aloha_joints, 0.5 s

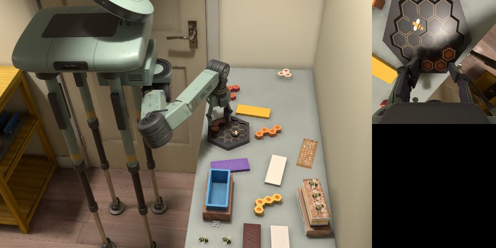R joints 88 104 -66 146 -62 91 -58, 472 -44 47, 0 0 -100, -87 -48 -1, 66. Torso joints 587. Base. Camera 506 -1365 1242, -9 73 -68, 100 7 -6
[1.536, 1.815, -1.146, 2.542, -1.087, 1.592, -1.011, 0.55, 0.587, 0.000, 0.000, 0.000]

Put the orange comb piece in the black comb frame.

[1.381, 1.841, -1.232, 2.279, -1.149, 1.642, -1.220, 0.64, 0.587, 0.000, 0.000, 0.000]
